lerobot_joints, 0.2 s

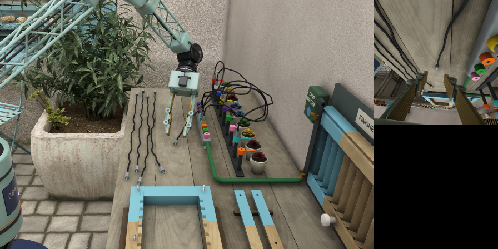R joints -26 48 89 -33 78 -32, 747 154 58, -17 -69 -71, 97 -24 0, 56. Torso joints 38. Base. Camera 659 -1165 756, 9 89 -45, 100 -7 5
{"j1.pos": -26.5, "j2.pos": 48.3, "j3.pos": 89.3, "j4.pos": -33.4, "j5.pos": 77.6, "j6.pos": -31.8, "grip.pos": 32, "t1.pos": 37.8, "forward.pos": 0.0, "left.pos": 0.0, "turn_left.pos": 0.0}

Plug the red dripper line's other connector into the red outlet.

{"j1.pos": -26.6, "j2.pos": 48.2, "j3.pos": 89.6, "j4.pos": -33.7, "j5.pos": 77.4, "j6.pos": -32.0, "grip.pos": 13, "t1.pos": 37.8, "forward.pos": 0.2, "left.pos": 0.0, "turn_left.pos": 0.0}
